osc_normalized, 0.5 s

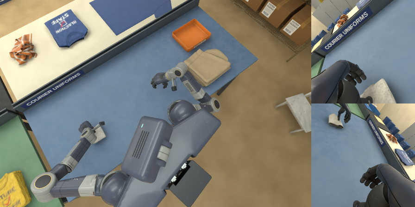R 333 -346 973, 0 0 -100, 79 61 0, 44, tips 15 17 124, 21 76 125, 4 76 125, -13 77 122, -28 79 109. L 510 163 854, 1 2 -100, -100 8 0, 40, tips 15 -19 125, 21 -75 125, 4 -75 125, -13 -75 121, -28 -77 110. Base. Camera 17 27 2016, 23 -24 -94, -74 -67 -1

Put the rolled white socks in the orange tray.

[0.000, 0.000, 0.000, 0.000, 0.000, 0.000, 0.08, 0.000, 0.000, 0.000, 0.000, 0.000, 0.000, 0.000, 0.000, 0.000, 0.000, 0.000, 0.000, 0.000, 0.000, 0.000, -0.046, 0.007, 0.192, 0.000, 0.000, 0.000, -0.09, 0.005, 0.031, 0.000, 0.000, -0.033, 0.000, 0.000, -0.031, 0.000, 0.000, -0.036, 0.000, -0.001, -0.033, 0.000, 0.000, 0.000, 0.000]
